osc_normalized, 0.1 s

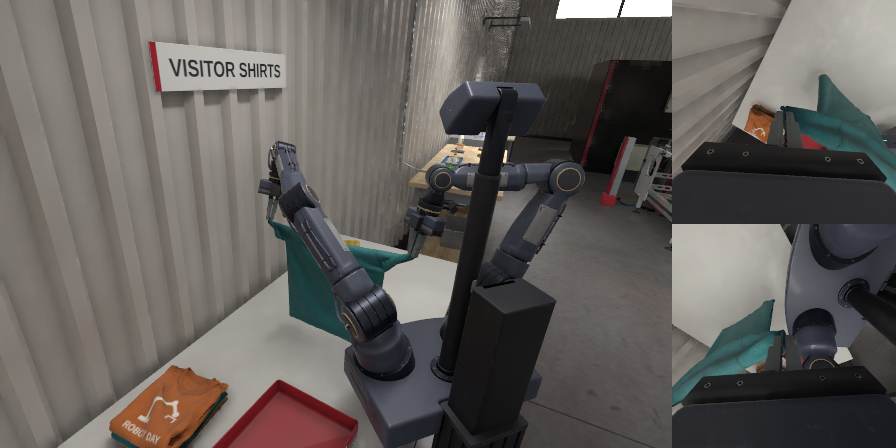R 184 8 418, -2 24 -97, -98 -18 -3, 5. L 561 347 418, -17 27 -95, -33 -92 -21, 2. Base. Camera -596 562 889, 86 -34 -39, -35 -93 4

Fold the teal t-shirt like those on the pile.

[-0.001, -0.004, -0.034, 0.000, 0.000, 0.000, 0.88, -0.001, 0.001, -0.037, -0.012, -0.012, 0.001, 1.00, 0.000, 0.000, 0.000]
